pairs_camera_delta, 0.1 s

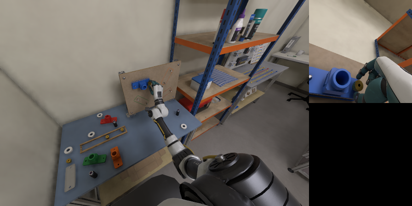R -33 -136 744, -49 -59 64, 27 -81 -53, 16, tips 10 25 125, 21 68 126, 7 44 74, -10 41 65, -21 40 59. Base. Head -30 42. Camera 1544, 0 -74 -67

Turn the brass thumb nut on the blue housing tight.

position x=+0 y=+0 z=+0 grip=-10 thumb thumb_x=-11 thumb_y=+8 thumb_z=+0 index index_x=+11 index_y=-7 index_z=+0 middle middle_x=+0 middle_y=+0 middle_z=-1 ring ring_x=+0 ring_y=+0 ring_z=+0 little little_x=+0 little_y=+0 little_z=+0 | base forward=+0 left=+0 turn_left=+0.0
